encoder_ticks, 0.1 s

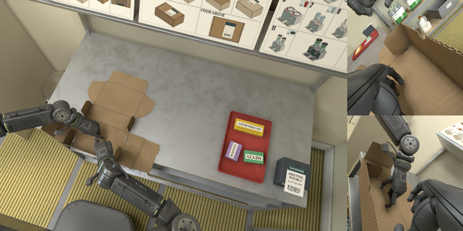R joints 49 55 -72 135 28 -52 44, 423 -70 845, 19 17 -97, 73 64 25, 29, tips 13 11 91, 13 67 91, 5 37 63, -8 34 55, -18 33 50. L joints 62 30 -83 82 94 -54 -51, 498 33 736, 0 3 -100, 4 100 3, 41, tips 12 -3 101, 13 -77 100, 6 -37 63, -8 -34 56, -18 -33 50. Torso joints 651. Base. Camera 248 -393 1829, 38 9 -92, 28 -96 2
2600,2674,1231,3583,2371,1451,2553,29,13,11,91,13,67,91,5,37,63,-8,34,55,-18,33,50,2752,2384,1102,2980,3115,1434,1473,41,12,-3,101,13,-77,100,6,-37,63,-8,-34,56,-18,-33,50,651,0,0,2048

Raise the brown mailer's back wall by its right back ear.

2600,2675,1231,3585,2370,1450,2554,28,13,11,91,13,67,91,5,37,63,-8,34,56,-18,33,50,2819,2373,1048,3032,3050,1396,1617,38,12,-5,95,13,-73,96,6,-37,63,-8,-34,56,-18,-33,51,650,0,0,2048
